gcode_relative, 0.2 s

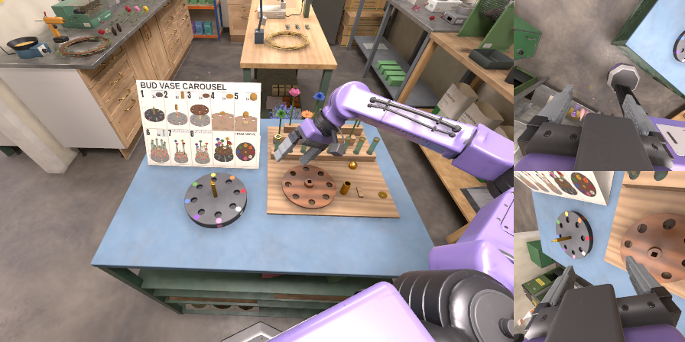R 491 -292 174, 16 51 -85, -1 -86 -52, 94. L 374 453 443, 0 0 -100, 0 -100 0, 94. Base. Head -23 50. Camera 122 -30 636, 60 -25 -76, -38 -92 0

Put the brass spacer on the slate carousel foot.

T1 G91 G1 X-26.0 Y-62.6 Z-25.0 A-10.1 B4.3 C-7.7 S94.0
